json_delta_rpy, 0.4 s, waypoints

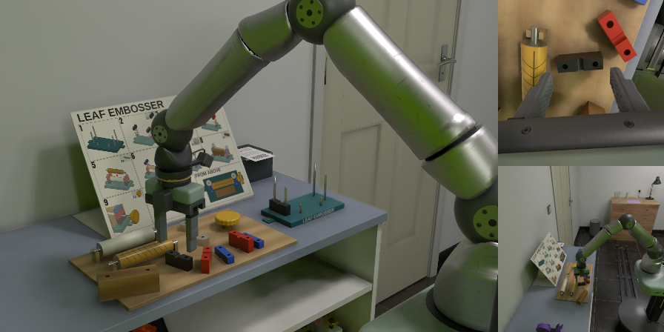R 572 187 69, 0 0 -100, -97 -26 0, 64. Base. Camera -312 778 576, 71 -63 -32, -66 -75 0

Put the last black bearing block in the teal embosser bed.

{"arm": {"position": {"x": 1.0, "y": -0.3, "z": -14.7}}}
